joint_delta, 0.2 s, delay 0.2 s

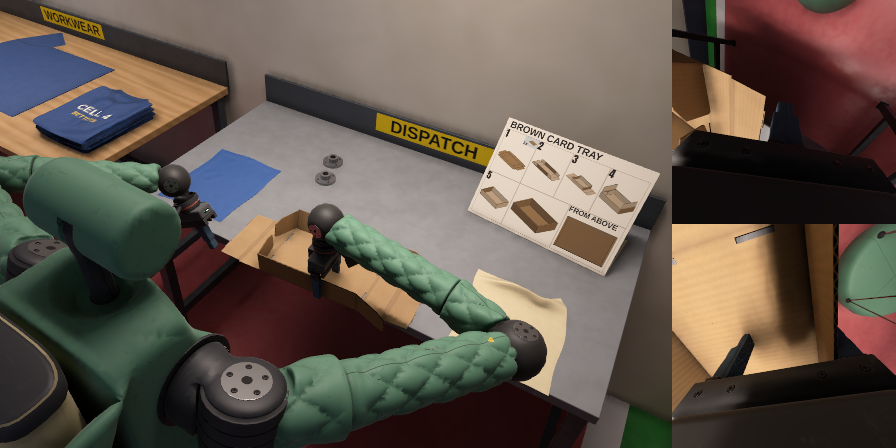R joints 75 37 -83 124 77 -95 -10, 593 -43 13, 3 0 -100, -100 -9 -3, 90. L joints 63 81 -75 133 96 -61 53, 532 304 8, 4 -47 -88, -9 88 -48, 0. Torso joints 550. Base. Camera -215 -585 1054, 64 41 -65, 55 -83 2

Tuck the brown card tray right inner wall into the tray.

R495498498490511500494501 L478494491494484532492500 B500500500
